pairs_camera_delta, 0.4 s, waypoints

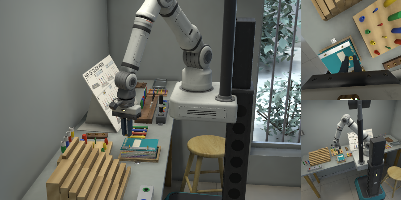R -96 134 1647, 0 94 33, -89 -15 43, 14. Base. Camera 1531, 0 -95 -32

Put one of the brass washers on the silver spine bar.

position x=+10 y=+28 z=-45 rotation rx=-0.5 ry=-0.1 rz=+0.1 grip=-6 | base forward=+0 left=+0 turn_left=+0.0
